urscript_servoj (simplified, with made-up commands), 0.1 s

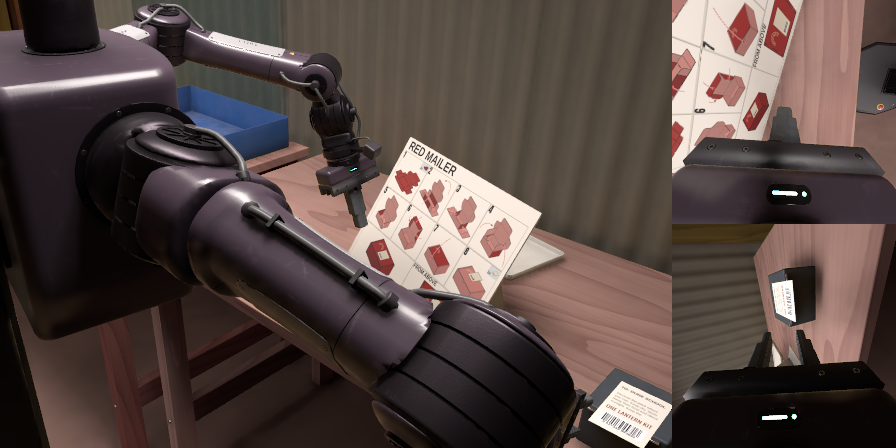R joints 73 82 -130 107 34 -15 -11, 520 -373 128, 91 13 -40, -40 -3 -92, 34. L joints 94 41 -106 86 -60 8 48, 576 167 173, 15 -25 -96, -99 -4 -14, 0. Torso joints 857. Base. Camera -106 -710 724, 52 73 -45, 82 -58 1
right: servoj([1.2710, 1.4308, -2.2622, 1.8692, 0.6017, -0.2616, -0.1872])
right: rq_move(175)
left: servoj([1.6461, 0.7232, -1.8555, 1.5017, -1.0493, 0.1442, 0.8351])
left: rq_move(255)
set_torso([0.857])
set_base([0.000, 0.000, 0.0000])

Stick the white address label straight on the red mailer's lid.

right: servoj([1.1912, 1.4313, -2.1990, 1.7622, 0.6529, -0.1363, -0.1740])
left: servoj([1.6475, 0.7246, -1.8550, 1.5030, -1.0505, 0.1448, 0.8352])
set_base([0.000, 0.000, 0.0002])
